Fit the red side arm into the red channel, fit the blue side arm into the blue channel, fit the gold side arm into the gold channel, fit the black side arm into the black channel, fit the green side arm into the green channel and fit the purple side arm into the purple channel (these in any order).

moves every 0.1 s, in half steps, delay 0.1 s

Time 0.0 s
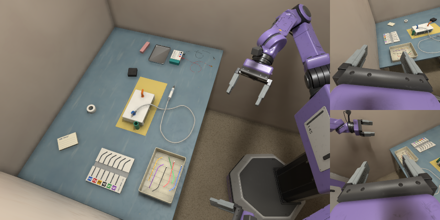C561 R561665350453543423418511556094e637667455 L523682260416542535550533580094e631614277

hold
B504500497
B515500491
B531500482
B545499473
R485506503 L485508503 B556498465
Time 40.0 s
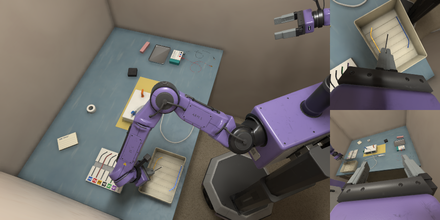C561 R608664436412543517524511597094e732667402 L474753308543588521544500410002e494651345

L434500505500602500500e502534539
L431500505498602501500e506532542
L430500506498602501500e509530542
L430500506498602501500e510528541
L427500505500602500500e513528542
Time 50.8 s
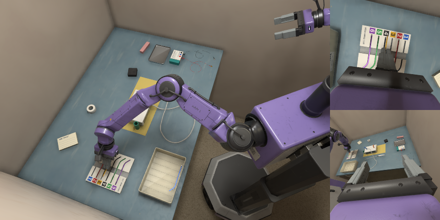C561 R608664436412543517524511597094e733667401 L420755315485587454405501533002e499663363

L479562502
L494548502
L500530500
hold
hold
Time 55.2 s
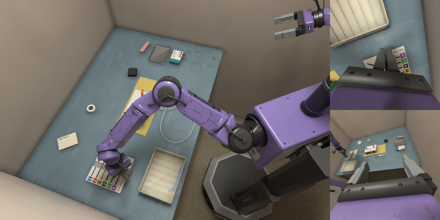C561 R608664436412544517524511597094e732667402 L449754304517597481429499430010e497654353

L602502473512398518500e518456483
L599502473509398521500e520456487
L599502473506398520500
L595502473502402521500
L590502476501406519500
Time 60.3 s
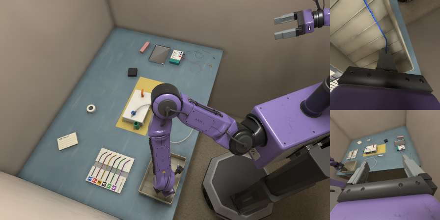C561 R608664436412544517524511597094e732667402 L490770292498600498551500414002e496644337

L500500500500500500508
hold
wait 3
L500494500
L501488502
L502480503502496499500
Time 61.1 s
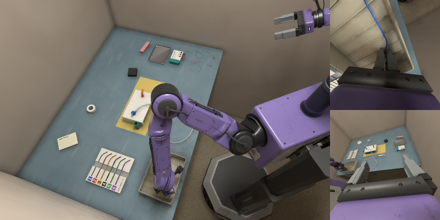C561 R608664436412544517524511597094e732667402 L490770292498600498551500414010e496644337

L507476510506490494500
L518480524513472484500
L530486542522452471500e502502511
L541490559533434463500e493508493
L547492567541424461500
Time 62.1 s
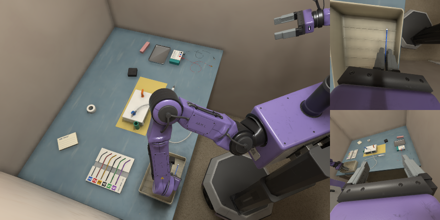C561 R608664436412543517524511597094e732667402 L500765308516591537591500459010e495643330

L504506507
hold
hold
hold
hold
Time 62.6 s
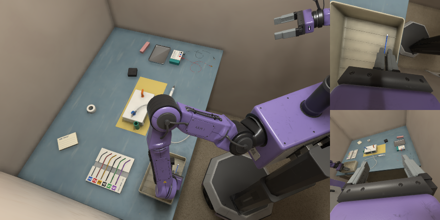C561 R608664436412544517524511597094e732667402 L502766310515589544594500467010e494644326

L500506500
L500512500
L499516498
L499516498
L500512500
L500508500
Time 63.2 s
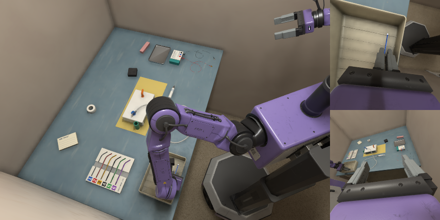C561 R608664436412544517524511597094e732667402 L502768309515589544594500467010e493645325

hold
L500502500
hold
hold
L500500500500500500490
hold
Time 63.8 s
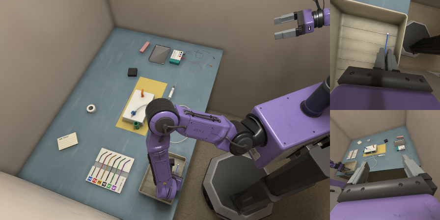C561 R608664436412544517524511597094e732667402 L502769309515589544594500467010e493646324

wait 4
L500488500
L500476500
L500456500
L498440501500504500500
L492430503500510500500
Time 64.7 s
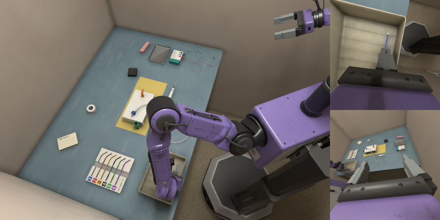C561 R608664436412544517524511596094e732667402 L502766309515589544594500467002e494644326

L483430504500518500500e535464549
L472444504500530500500
L460462505502542499500
L446480509502556499500
L435492510502566499500
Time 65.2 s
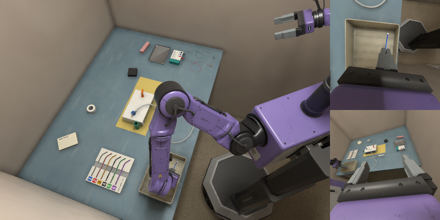C561 R608664436412543517524511596094e732667402 L498754310521589541589500454002e500637335

L420498510500578500500
L411500511500588500500e486534533
L403500509498596501500e483540535
L398500510498602501500e483544535
L394500510500604500500e481544529
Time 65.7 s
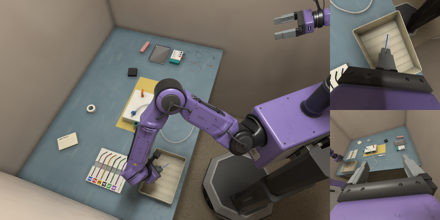C561 R608664436412543517524511596094e732667402 L483753312539588525553500415002e498642340

L392500511500604500500e482546527
L391500510500602500500e483546525
L390500511499602503500e483548525
L388500509501602502500
L387500510501604502500
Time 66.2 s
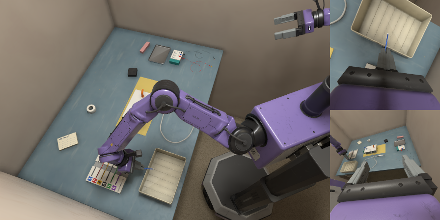C561 R608664436412544517524511597094e732667402 L462753314546588493485500401002e495651345

L385500511500604500500
L383500512498604501500
L382500514499604503500
L382500514499604503500
L380500515499604503500e492536510
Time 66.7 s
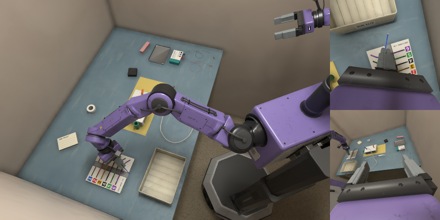C561 R608664436412544517524511596094e732667402 L439753316531588465424501435002e492660348

L383500515499602503500e492532506
L390500515501594502500e493528500
L400500516501586502500
L413500514501574502500
L427500513499564503500
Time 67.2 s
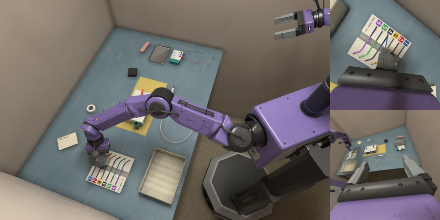C561 R608664437412544517524511596094e732667402 L417753319503589454400501496002e490666348

L443502509501550502500
L458506506501536502500
L473520503501524502500
L485536503
L493552500
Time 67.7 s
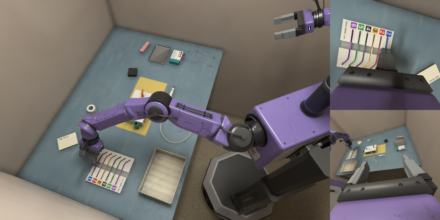C561 R608664436412544517524511597094e732667402 L405754321486589456404500530002e489669346

L496560501500502500500
L500556500
L500546500
L500528500
L500514500
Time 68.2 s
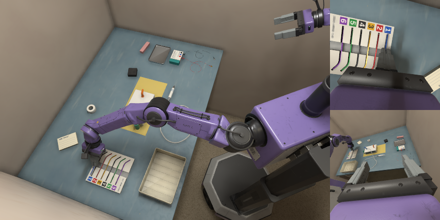C561 R608664436412544517524511597094e732667402 L404764321485588456405500532002e487677345

hold
hold
hold
L500502500
L500506500
L500508500
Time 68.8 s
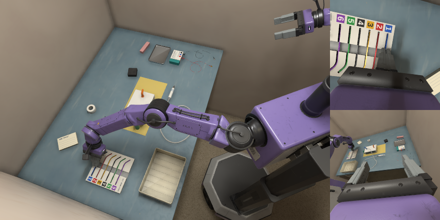C561 R608664436412544517524511597094e732667402 L404766321485589456405500532002e487679345

L500510500
L500510500
L500510500
L500508500
L500506500
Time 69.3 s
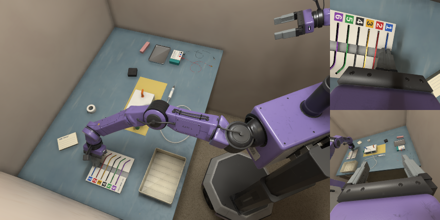C561 R608664436412544517524511597094e732667402 L404768321485589456405500532002e487680345

L502504499
hold
hold
L500500500
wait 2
L500500500500500500510
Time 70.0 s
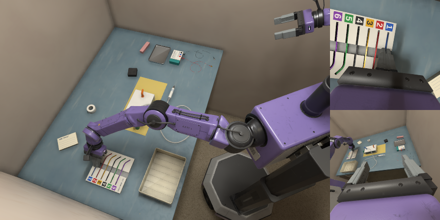C561 R608664436412544517524511597094e732667402 L404769321485589456405500532002e487681344

L500500500500500500508
hold
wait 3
L500488500
L500476500
L503452505
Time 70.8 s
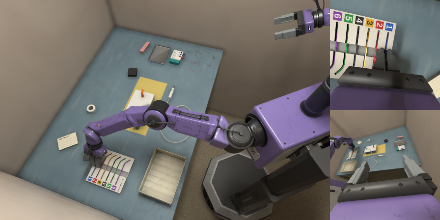C561 R608664436412544517524511597094e732667402 L404768321485589456405500532010e487681344

L510432515
L524414537
L536406558
L544404569
L543408568e548422550
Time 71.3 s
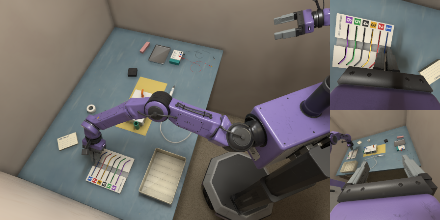C561 R608664436412544517524511597094e732667402 L407756325485589456405500532010e490668349

L531424551
L521444532
L509468513
hold
hold
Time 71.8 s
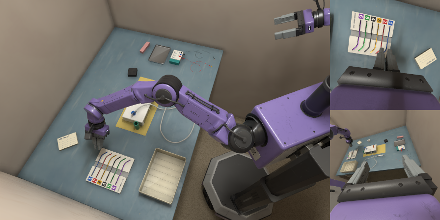C561 R608664437412544517524511596094e732667402 L413742335485588456405500532010e497657355

hold
L501500502
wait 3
L501500502
hold
hold
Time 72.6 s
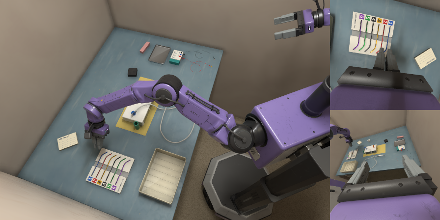C561 R608664436412544517524511597094e732667402 L413741335485589456405500532010e497656355

hold
hold
hold
hold
hold
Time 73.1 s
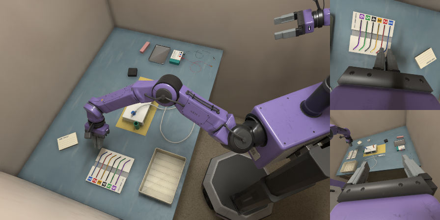C561 R608664436412544517524511597094e732667402 L413741335485589456405500532010e497656355

hold
hold
hold
hold
hold
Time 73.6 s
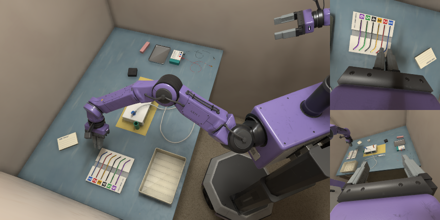C561 R608664436412544517524511596094e732667402 L413741335485589456405500532010e497656355

done
